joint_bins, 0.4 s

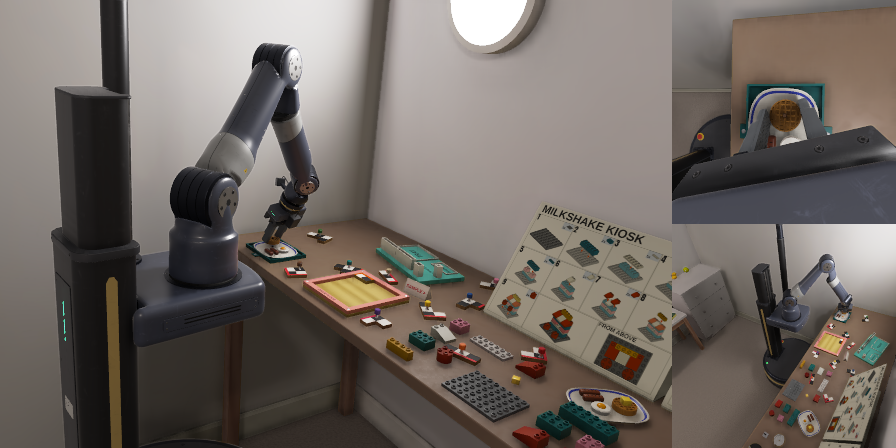R joints -23 49 96 -129 -38 -120, 431 276 39, -8 49 -87, 98 18 2, 41. Torso joints 471. Base. Camera -535 -1084 609, 63 71 -30, 76 -64 8

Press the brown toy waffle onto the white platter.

128 133 127 132 131 123 72 128 128 128 128
